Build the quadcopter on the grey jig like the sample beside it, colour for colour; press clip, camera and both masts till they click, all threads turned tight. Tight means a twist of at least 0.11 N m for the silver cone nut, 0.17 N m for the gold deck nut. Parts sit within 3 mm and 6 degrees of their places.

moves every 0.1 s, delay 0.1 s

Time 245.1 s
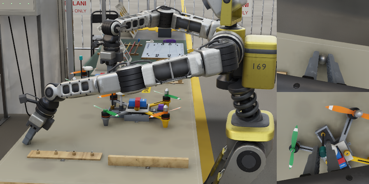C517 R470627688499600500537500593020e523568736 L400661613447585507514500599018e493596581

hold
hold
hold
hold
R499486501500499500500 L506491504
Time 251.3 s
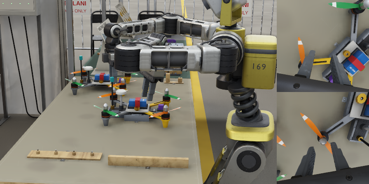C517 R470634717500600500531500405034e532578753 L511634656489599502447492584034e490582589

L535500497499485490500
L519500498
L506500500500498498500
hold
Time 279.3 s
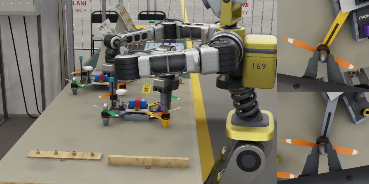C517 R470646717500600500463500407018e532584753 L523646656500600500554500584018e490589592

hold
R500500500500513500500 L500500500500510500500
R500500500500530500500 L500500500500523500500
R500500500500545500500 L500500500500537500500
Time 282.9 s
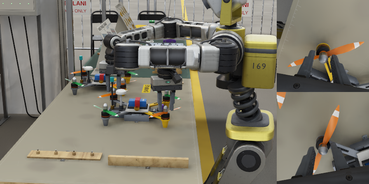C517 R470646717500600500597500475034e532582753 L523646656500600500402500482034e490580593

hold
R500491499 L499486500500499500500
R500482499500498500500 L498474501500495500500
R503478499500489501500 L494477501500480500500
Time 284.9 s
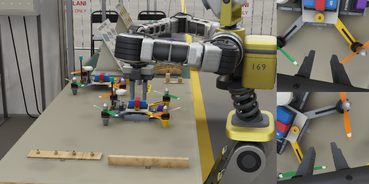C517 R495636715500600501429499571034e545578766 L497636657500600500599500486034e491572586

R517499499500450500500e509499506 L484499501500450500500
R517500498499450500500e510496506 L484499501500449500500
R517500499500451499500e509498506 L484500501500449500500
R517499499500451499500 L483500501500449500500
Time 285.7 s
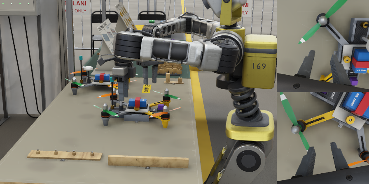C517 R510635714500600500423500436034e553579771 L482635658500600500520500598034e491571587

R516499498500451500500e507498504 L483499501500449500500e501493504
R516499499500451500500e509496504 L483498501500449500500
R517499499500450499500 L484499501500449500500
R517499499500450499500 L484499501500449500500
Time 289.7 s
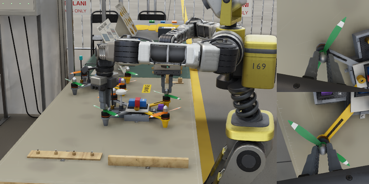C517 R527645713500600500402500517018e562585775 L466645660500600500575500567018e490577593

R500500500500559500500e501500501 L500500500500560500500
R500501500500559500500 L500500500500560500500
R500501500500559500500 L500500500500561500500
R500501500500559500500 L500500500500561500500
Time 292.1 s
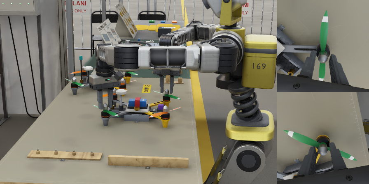C517 R527645713500600500598500478029e563589775 L466645659500600500413500451029e490581592

R500499500500480500500 L499500500500479500500
R500500500500461500500 L500500500500459500500e500496501
R500500500500448500500e499497499 L500500500500447500500
R500500500500442500500 L500500500500442500500
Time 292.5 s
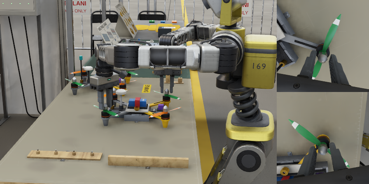C517 R527645713500600500599500516029e563589775 L466645659500600500440500420029e490580592

R500500500500440500500 L500500500500440500500
R500501500500440500500e499495500 L500501500500439500500
R500500500500440500500 L500500500500439500500
R500499500500439500500 L500500500500439500500
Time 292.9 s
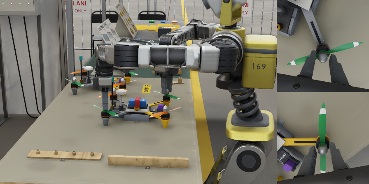C517 R527645713500600500540500592029e562587775 L466645659500600500534500406029e490580592

R500499500500439500500 L500499500500440500500e500494501
R500501500500439500500 L500500500500440500500
R500501500500440500500 L500500500500439500500
R500500500500440500500 L500501500500439500500
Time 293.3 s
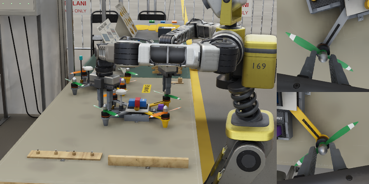C517 R527645713500600500454500589029e562586775 L466645659500600500595500468029e490578593

R500499500500439500500 L500500500500439500500
R500500500500439500500e499497499 L500500500500440500500
R500500500500440500500 L500500500500440500500
R500500500500440500500 L500500500500439500500
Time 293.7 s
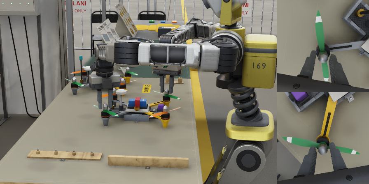C517 R527645713500600500402500520029e562585775 L465645659500600500584500554029e490578593

R500501500500439500500 L500500500500439500500
R500500500500439500500e499495500 L500500500499440500500
R500500500500439500500 L500500500499440500500e501495501
R500499500500439500500 L500500500500439500500
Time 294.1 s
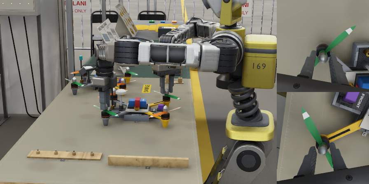C517 R527645713500600500417500445029e562585775 L466645659500600500522500597029e490577593

R500500500500440499500 L500499500500439500500
R500500500500440499500 L500501500500439500500
R500500500500439500500 L500500500500440500500
R500500500500440500500e500496501 L500499500500440500500
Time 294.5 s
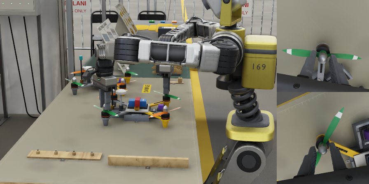C517 R527645713500600500502500400029e562584775 L466645660500600500430500571029e490575593

R500500500500444500500 L500500500500443500500
R500500500500452500471 L500500500500450500471
R500500500500471500500 L500500500500469500500
R500500500
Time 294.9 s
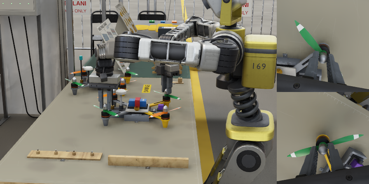C517 R527645713500600500562500421018e562583775 L466645659500600500401500513018e490574593

hold
R500500500500503500500 L500500500500504500500
R500500500500520500500 L500500500500521500500
R500500500500539500500 L500500500500541500500
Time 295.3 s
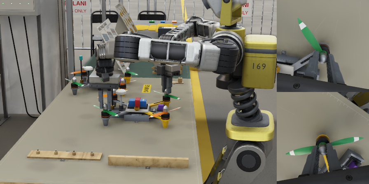C517 R527645713500600500555500416018e562584775 L466645659500600500402500521018e490574593

R500500500500551500500e500499500 L500500500500554500500
R500500500500557500500 L500500500500559500500
R500500500500560500500 L500500500500560500500
R500500500500561500500 L500500500500560500500e500499501
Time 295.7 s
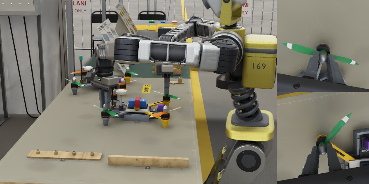C517 R527645713500600500488500401018e562584775 L465645659500600500441500581018e490576593

R500500500500561500500 L500500500500561500500
R500500500500561500500e500499500 L500500500500561500500
R500500500501561500500 L500500500500561500500
R500500500501560500500 L500500500500561500500
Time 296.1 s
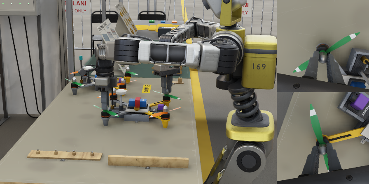C517 R527645713500600500415500447018e562585775 L465645660500600500526500597018e490576593

R500500500500560500500 L500500500500561500500
R500500500500561500500 L500500500500560500500
R500500500500561500500 L500500499500560500500
R500500500500561500500e500499500 L500500499500561500500
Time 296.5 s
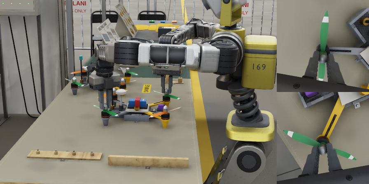C517 R527645713500600500406500533018e562586775 L466645660500600500591500541018e490578593

R500500500500561500500 L500500499500561500500
R500500500500560500500 L500500500500561500500
R500500500500560500500 L500500500500560500500
R500500500500561500500 L500500500500560500500e500500500
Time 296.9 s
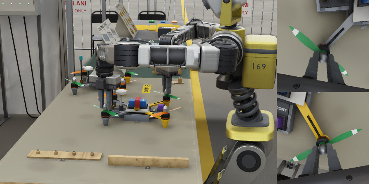C517 R527645713500600500477500597018e562587775 L466645659500600500583500445018e490580592

R500500500500561500500 L500500500500561500500
R500500500500561500500 L500500500500561500500
R500500500500561500500e499501499 L500500500500561500500
R500500500500560500500 L500500500500561500500
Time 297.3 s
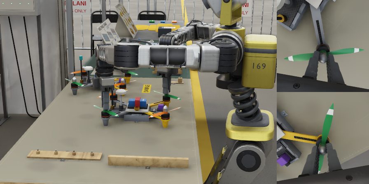C517 R527645713500600500562500579018e563588775 L466645659500600500509500400018e490580592

R500500500500560500500 L500500500500560500500
R500500500500560500500e500501500 L500500500500560500500
R500500500500556500500 L500500500500558500500
R500500500500548500500 L500500500500551500500
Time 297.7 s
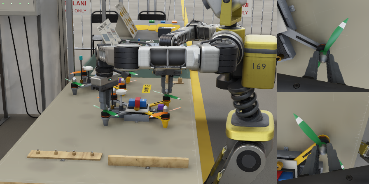C517 R527645713500600500599500514018e563588775 L466645660500600500437500423018e490581592

R500500500500529500500 L500500500500531500500
R500500500500511500500 L500500500500512500500
hold
hold
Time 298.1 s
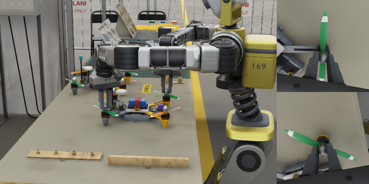C517 R527645713500600500598500478018e563589775 L466645660500600500412500452018e490581592

R500500500500500500511 L500500500500499500511
hold
L500500500500500500500
hold
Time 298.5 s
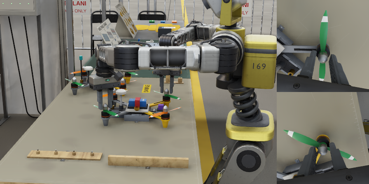C517 R527645713500600500598500478029e563589775 L466645659500600500413500452029e490581592

R500500500500496500500 L500500500500498500500
R500500500500477500500 L500500500500486500500e500496501
R500500500500456500500 L500500500500471500500
R500500500500445500500e499494500 L500500500500457500500
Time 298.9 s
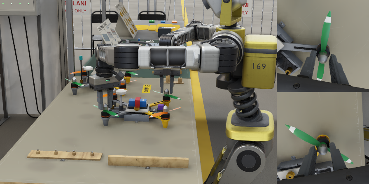C517 R527645713500600500599500511029e563589775 L466645659500600500425500434029e490580592

R500500500500441500500 L500500500500448500500
R500500500500439500500 L500500500500444500500
R500500500500439499500 L500500500500443500500
R500500500500440500500 L500500500500442500500
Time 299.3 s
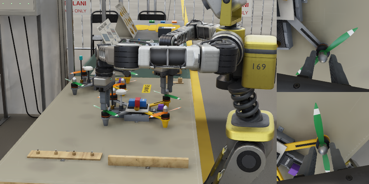C517 R527645713500600500555500584029e562588775 L466645659500600500494500400029e490580592

R500500500500440500500e500497500 L500500500500442500500e500496502
R500500500500439500500 L500500500500442500500
R500500500500439500500 L500500500500442500500
R500500500500439500500 L500500500500442500500
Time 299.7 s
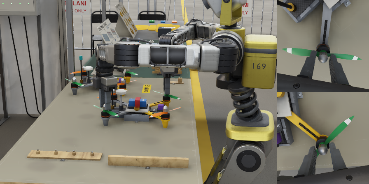C517 R527645713500600500480500598029e562587775 L466645659500600500564500423029e490579593

R500500500500440500500e500497500 L500499500500443500500
R500500500500440500500 L500499500500443500500
R500500500500439500500 L500500500500442500500
R500500500500439500500e500498500 L500501500500442500500
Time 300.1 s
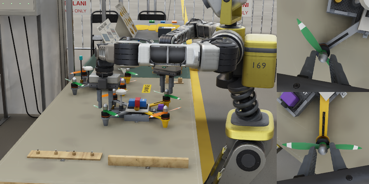C517 R527645713500600500411500546029e562586775 L466645659500600500600500497029e490578593

R500500500500440500500 L500500500500442500500
R500500500500440499500 L500499500500442500500e500496501
R500500500500439499500 L500499500500443500500
R500500500500439500500e500494501 L500500500500443500500
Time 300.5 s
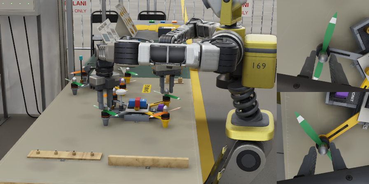C517 R527645713500600500408500460029e562585775 L466645659500600500568500574029e490578593

R500500500500439500500 L500501500500442500500
R500500500500440500500 L500500500500442500500e500495502
R500500500500440500500 L500499500499442500500
R500500500500439500500 L500499500499443500500
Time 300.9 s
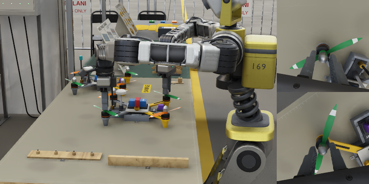C517 R527645713500600500485500401029e562584775 L466645659500600500479500598029e490576593

R500500500500439499500 L500500500500444500500
R500500500500442499500 L500500500500452500500
R500500500500447500471e500495501 L500500500500463500471
R500500500500467500500 L500500500500479500500
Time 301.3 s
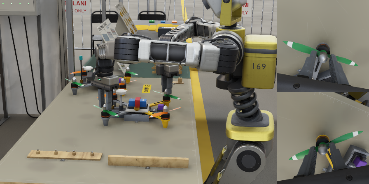C517 R527645713500600500564500423027e562583775 L466645660500600500421500561020e490575593

R500500500500488500500 L500500500500492500500
hold
R500500500500504500500 L500500500500503500500
R500500500500523500500 L500500500500515500500
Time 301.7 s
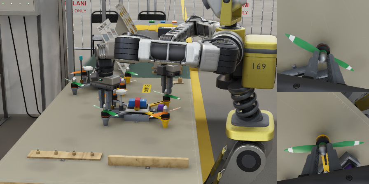C517 R527645713500600500572500430018e562583775 L466645660500600500417500555019e490575593

R500500500500544500500 L500500500500528500500
R500500500500555500500 L500500500500542500500
R500500500500559500500 L500500500500552500500
R500500500500561500500 L500500500500557500500
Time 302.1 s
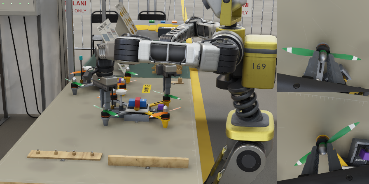C517 R527645713500600500505500400018e562584775 L466645660500600500461500592019e490576593

R500500500500561500500e500500500 L500500500500558500500e500500500
R500500500500560500500 L500500500500558500500
R500500500500560500500 L500500500500558500500
R500500500500561500500 L500500500500558500500
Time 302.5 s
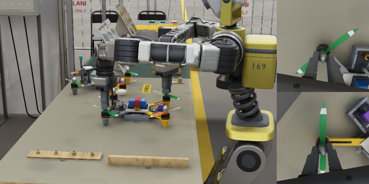C517 R527646713500600500425500434018e562585775 L466645660500600500544500590019e490577593

R500500500500561500500e500499500 L500500500501557500500
R500500500500561500500 L500500500501557500500
R500500500501561500500 L500500500500558500500
R500500500500560500500 L500500500500558500500
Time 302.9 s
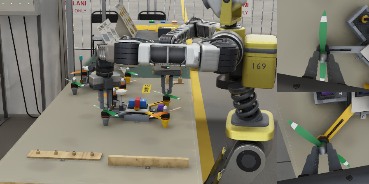C517 R527646713500600500402500517018e562585775 L466645660500600500597500526019e490578593

R500500500500560500500 L500500500500558500500
R500500500500561500500e499500499 L500500500500558500500
R500500500500561500500 L500500500500558500500
R500500500500561500500 L500501500500557500500e500498501
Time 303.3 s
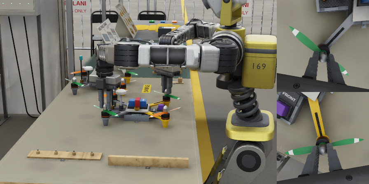C517 R527646713500600500452500588018e562586775 L466645660500600500583500444019e490580592

R500500500500561500500 L500501500500557500500
R500500500500560500500 L500501500500558500500
R500500500500560500500e500499500 L500501500500558500500
R500500500500561500500 L500501500500558500500
